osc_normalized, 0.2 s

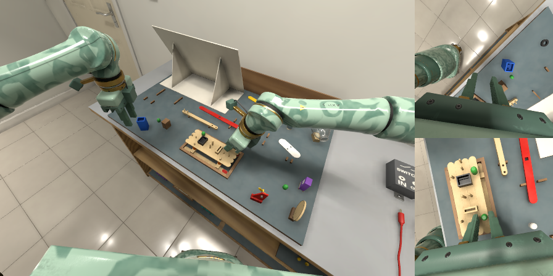R 467 -42 71, 20 32 -93, 87 -50 1, 22. L 487 288 150, -1 1 -100, 100 2 -1, 30. Base. Camera 143 7 513, 62 6 -78, 9 -100 0

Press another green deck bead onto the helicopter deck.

[-0.009, -0.094, 0.120, -0.030, 0.018, -0.020, 0.60, 0.257, -0.054, -0.157, -0.002, 0.001, 0.413, 0.46, 0.000, 0.000, 0.000]
